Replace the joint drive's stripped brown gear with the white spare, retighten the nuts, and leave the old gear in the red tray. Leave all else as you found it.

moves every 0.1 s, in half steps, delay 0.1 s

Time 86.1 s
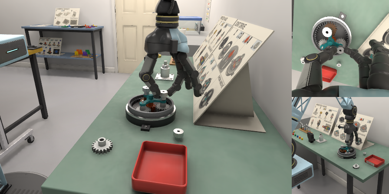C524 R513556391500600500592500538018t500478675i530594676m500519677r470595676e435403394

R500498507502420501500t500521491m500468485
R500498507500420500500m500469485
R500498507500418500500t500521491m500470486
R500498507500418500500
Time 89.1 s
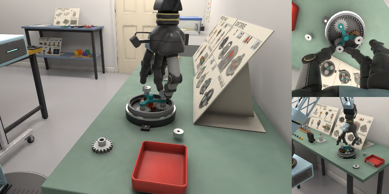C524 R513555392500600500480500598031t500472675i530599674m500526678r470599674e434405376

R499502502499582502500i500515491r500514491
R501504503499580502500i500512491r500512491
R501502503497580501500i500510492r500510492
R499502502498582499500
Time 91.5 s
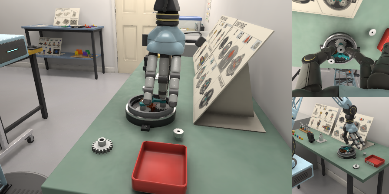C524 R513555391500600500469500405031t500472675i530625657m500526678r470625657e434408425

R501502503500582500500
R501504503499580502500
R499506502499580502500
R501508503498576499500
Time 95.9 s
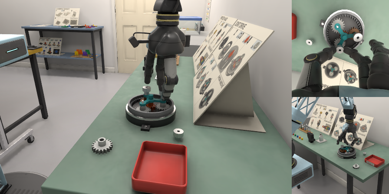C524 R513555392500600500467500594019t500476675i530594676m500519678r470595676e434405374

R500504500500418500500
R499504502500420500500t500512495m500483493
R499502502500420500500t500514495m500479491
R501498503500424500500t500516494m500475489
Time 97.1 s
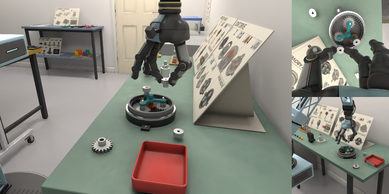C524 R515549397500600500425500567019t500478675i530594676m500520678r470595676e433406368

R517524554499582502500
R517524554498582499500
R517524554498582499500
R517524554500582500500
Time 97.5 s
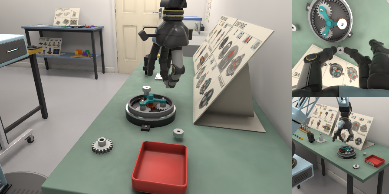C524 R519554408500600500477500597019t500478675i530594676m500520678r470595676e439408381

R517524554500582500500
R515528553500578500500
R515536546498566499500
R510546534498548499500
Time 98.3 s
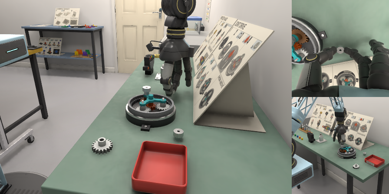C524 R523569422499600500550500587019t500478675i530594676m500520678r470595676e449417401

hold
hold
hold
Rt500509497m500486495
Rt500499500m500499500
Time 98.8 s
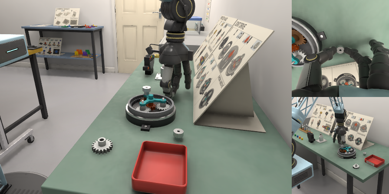C524 R523570422500600500550500587019t500477675i530594676m500520678r470595676e449417401

Rm500501500
Rt500499500
hold
Rt500499500m500500499
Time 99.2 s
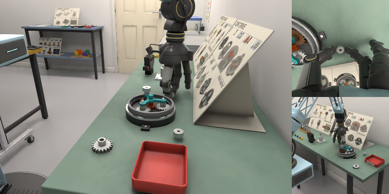C524 R523570422500600500550500587023t500476675i530594676m500522678r470595676e449417401

Rt500495500i500502499m500504500r500502499
Rt500492500i500515492m500507499r500515492
Ri500517491r500517491
R501500503t500497501i500517490m500503500r500517490
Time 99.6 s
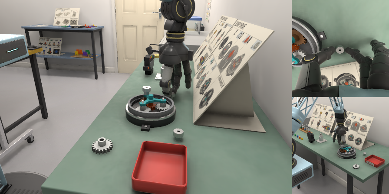C524 R523570422500600500550500587034t500470675i530605671m500527678r470606671e449417401

R501490503i500515490r500515490
R500476500500504500500t500501500i500513490r500513490
R494462494500524500500t500501500i500510492r500510492
R487456490500546500500i500506495
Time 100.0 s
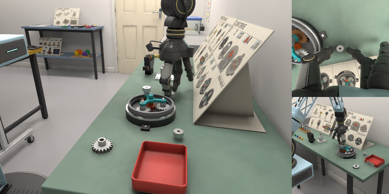C524 R523564422500600501556499583036t500469676i530621660m500528678r470622659e446414401

R482462487499566502500
R478472482499578502500
R478478482499582502500
R478480482499582502500
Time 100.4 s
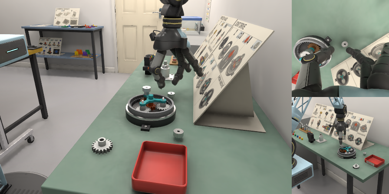C524 R519557418500600501591499542035t500469676i530625657m500528678r470624657e439408406

R478480482497580501500
R478480482497580501500
R478478482499582502500
R479478481499582502500
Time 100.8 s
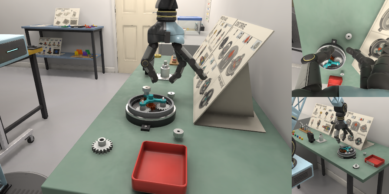C524 R514552414500600501599500483035t500469676i530625657m500528678r470624657e433403411

R479480481499582502500
R479482485498582499500
R480486486498580499500
R483490485497580501500
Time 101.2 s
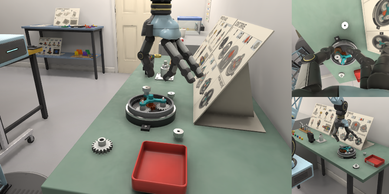C524 R509548410501600501571500430035t500469676i530625657m500528678r470624657e427399416

R485494486499582502500
R487500490499582502500
R487500490497582501500
R489502491497580501500
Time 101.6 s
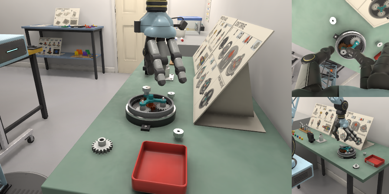C524 R506547407500600500517500402035t500469676i530625657m500528678r470624657e424399422

R488502493498580499500
R487504490500582500500e492502518
R488504493500582500500e493504519
R490502494497582501500e495502516
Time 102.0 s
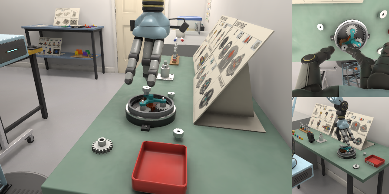C524 R504547405500600501458501409035t500469676i530625657m500528678r470624657e422400429

R489500491497582501500e496502514
R487504490498578499500
R491514492500568500500
R491522495499554502500
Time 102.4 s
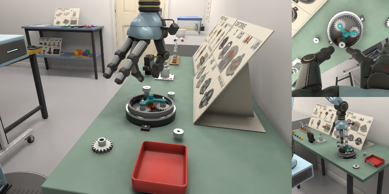C524 R501547403501600500419501442035t500469676i530625657m500528678r470624657e421401435

R497534498499530502500
R499542502
R500538500
R500526500
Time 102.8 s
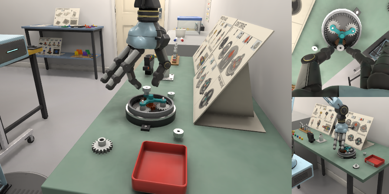C524 R501555402500600500409500458035t500469676i530625657m500528678r470624657e425406438

R499514502
hold
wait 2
Rt500503500m500497500
Rt500507500m500495500
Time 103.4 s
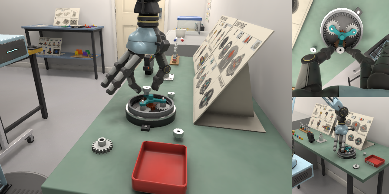C524 R501556402500600500409500458035t500469676i530625657m500528678r470624657e426407438

R501502503500496500500t500505500m500495500
R501502503500488500500t500505500m500495500
R501500503500462500500t500505500m500495500
R501500503500434500500t500501500m500499500
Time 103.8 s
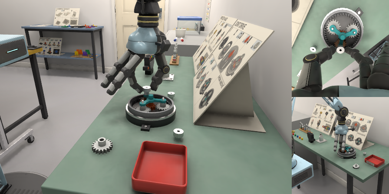C524 R501556402500600500411500454025t500475676i530625657m500523678r470624657e426406438

R499502502500420500500t500510496i500497502m500482493r500497502
R501502503500418500500t500524489i500494505m500461480r500494505
R501502503500418500500t500535481i500493506m500448466r500493506
R501500503502418501500i500492506r500492506
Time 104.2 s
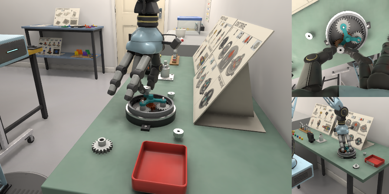C524 R501556402500600499454499411019t500478675i530621660m500520677r470620660e427403428

R502500504502418501500t500534482i500492506m500449467r500492506
R502498504503420499500t500534482i500492506m500448467r500492506
R502498504503420499500i500492505m500448466r500492505
R502500504503418499500t500534482i500492505r500492505
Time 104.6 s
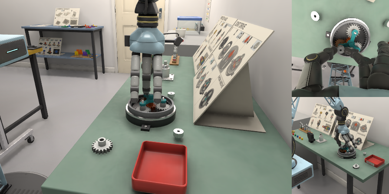C524 R500557402500600500512500401018t500479674i530612667m500520677r470611667e427401420

R504498505501418498500i500492505r500492505
R504498505500418500500i500492505r500492505
R504498505502418501500i500492504r500492504
R503498506502418501500
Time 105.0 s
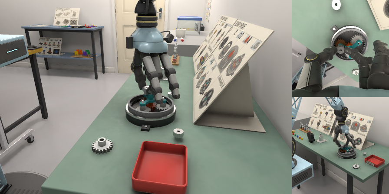C524 R500557402500600499567499426018t500479674i530602673m500520677r470602673e428399412

R503498506503420499500
R503498506502420501500i500496501m500448467r500497501
R503498506502418501500
R502498508502418501500
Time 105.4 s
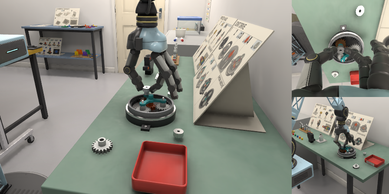C524 R500557401501600500595499470018t500479674i530597675m500520677r470597675e428399406

R502498508502418501500
R502498508502418501500
R502498508502418501500
R502498508502418501500t500533483m500450468
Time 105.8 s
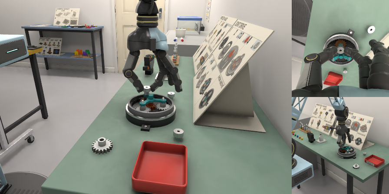C524 R501557401500600500593500537018t500479675i530594676m500520677r470595676e429399396

R502498508500418500500
R502498508500418500500t500533483m500451469
R501498510500418500500m500452470
R500498507502420501500t500532483m500453471
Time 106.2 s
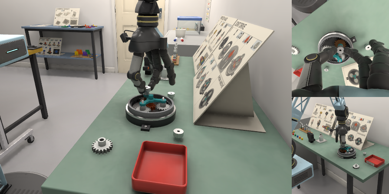C524 R501557401500600500561500579018t500478675i530594676m500519677r470595676e429399390

R500498507502420501500
R499498509500418500500t500531484m500454472
R499498509500418500500m500454473
R500498507500418500500
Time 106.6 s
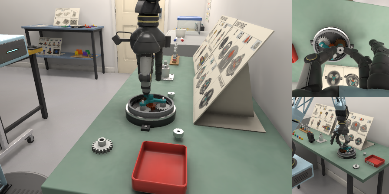C524 R501557401500600500505500600018t500478675i530594676m500519677r470595676e430401382

R500498507500418500500t500532484
R500496507500418500500
R500496507500418500500
R500496507500418500500
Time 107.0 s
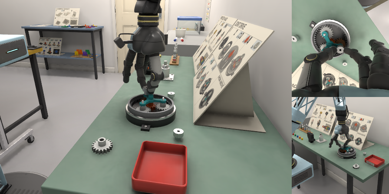C524 R501557402500600500440500580018t500478675i530594676m500519677r470595676e431403372

R501496505500420500500t500531485m500456474e490506446
R501496505500424500500
R501496505501452498500
hold
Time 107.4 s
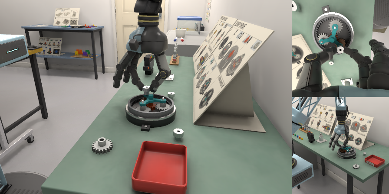C524 R501557402499600499407500536018t500478675i530594676m500520678r470595676e432406366

Rt500529486m500457475
hold
Rt500522490m500467483
R501496505500502500500t500508498m500488496
Rt500499500m500500501
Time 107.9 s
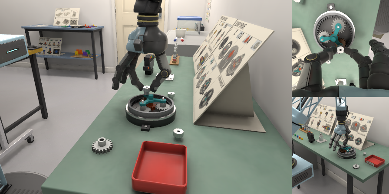C524 R501557402500600500406500533019t500478675i530594676m500520678r470595676e432406365

R501494505500506500500m500501500
R500494504500514500500t500499499
R499496502500540500500
R499498502499566502500t500497500i500504498m500503499r500504498
